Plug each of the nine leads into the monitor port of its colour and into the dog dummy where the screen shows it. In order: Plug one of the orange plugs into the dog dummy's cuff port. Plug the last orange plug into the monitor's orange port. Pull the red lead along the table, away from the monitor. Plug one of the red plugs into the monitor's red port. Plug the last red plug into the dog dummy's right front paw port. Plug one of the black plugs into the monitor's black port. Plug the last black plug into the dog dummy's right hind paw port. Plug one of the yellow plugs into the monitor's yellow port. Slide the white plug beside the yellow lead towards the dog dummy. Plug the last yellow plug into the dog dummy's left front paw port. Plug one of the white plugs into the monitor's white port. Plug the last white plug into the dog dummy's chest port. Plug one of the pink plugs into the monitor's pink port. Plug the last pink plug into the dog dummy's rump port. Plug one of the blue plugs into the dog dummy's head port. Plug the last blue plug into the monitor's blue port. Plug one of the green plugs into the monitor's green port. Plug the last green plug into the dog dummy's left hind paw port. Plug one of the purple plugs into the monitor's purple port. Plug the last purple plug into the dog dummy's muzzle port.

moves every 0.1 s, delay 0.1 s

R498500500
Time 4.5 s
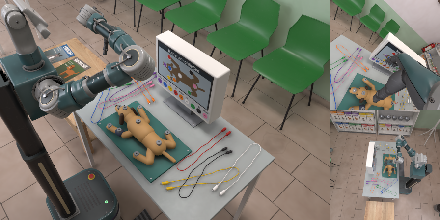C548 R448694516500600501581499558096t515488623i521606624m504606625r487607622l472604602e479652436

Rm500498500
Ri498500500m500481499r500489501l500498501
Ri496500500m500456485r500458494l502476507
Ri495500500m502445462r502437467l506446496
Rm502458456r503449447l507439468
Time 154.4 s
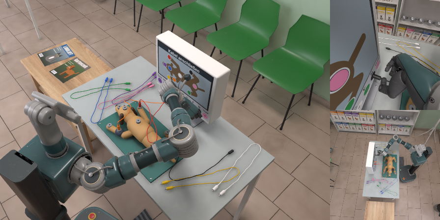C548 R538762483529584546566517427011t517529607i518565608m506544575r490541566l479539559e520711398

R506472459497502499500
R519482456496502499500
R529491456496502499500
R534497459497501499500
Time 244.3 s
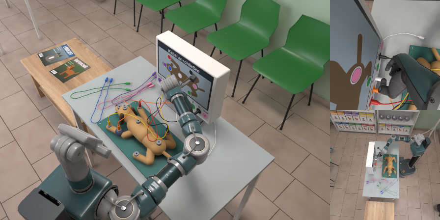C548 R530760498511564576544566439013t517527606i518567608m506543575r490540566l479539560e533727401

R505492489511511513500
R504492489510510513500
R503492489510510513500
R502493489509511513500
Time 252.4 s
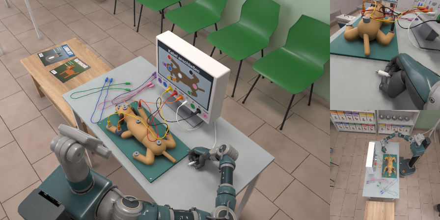C548 R537805435458588478454500589001t518534605i519557606m506543571r490540563l479539557e553760346

Rm500500497
Rm500500497r500500497
R499501499t501513493m500500497r500500497l500500498
R499496499
R499490499m500500497r500501498l500500498
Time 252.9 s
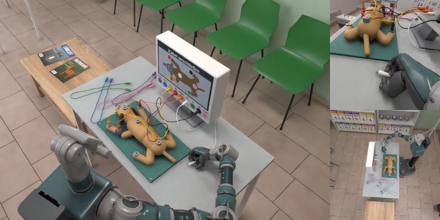C548 R537805435458588478454500589001t518535605i519557607m506543567r490540560l479540554e553760346

R498482500501500499500t501511494i502488494m500500497r500501498l500501498
R496476501502499498500t501507497i502492497
R494469502504495494500t500505498i501494498m500501498r499501499
R491463504506490489500i501494497l500501499
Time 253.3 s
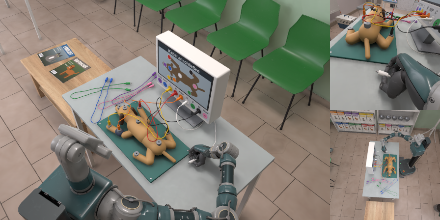C548 R537798435460589479453500588001t518535606i519558608m506543564r491541557l479541551e554757345

R489459505508488486500r499501499
R487459506509488486500m500501500r500502499
R484462508510488487500
R480465511511488487500e502485509
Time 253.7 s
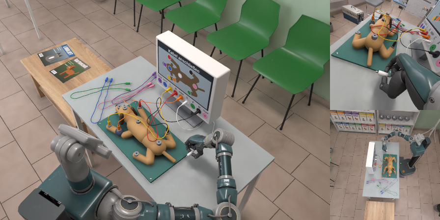C548 R534784437479596484441500581002t517534606i518558608m506545563r490542556l478542551e555752347

R475471514511488488500
R471475517512488488500
R468481519512488489500
R467483520513489490500
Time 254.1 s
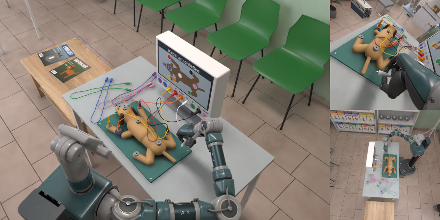C548 R524770444500600501426500567002t517534606i518558608m506545563r490543556l478542551e555747355

R467487520513489490500
R466488520514488490500t501506497i501493496
R466490520514488491500
R466492520514488492500
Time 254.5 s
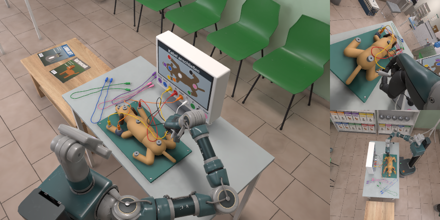C548 R513765453512598518417500556002t517534606i518558608m506545563r490543556l478542551e554746362

R466494520515488492500
R466494521515488493500
R466495521515488494500t501505498
R466496521516488494500t501506498
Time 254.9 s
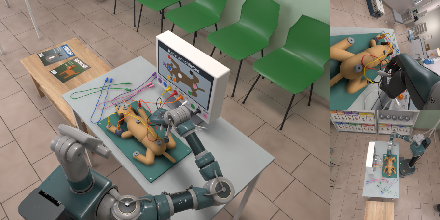C548 R499762462518590540409500541002t518534606i518558608m506545563r490543556l478542551e551747370

R466497520516488495500
R467498520516488495500
R467499521517489496500
R467501521517489497500
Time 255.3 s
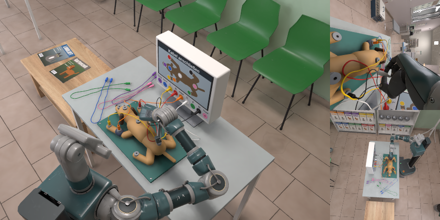C548 R486760472516577562403500525003t518534606i518558608m506545563r490543556l478542551e547750378

R470503519515489498500t501507497
R475506516513490498500t501506497e492512509
R482510511510493499500
R488511507507496500500
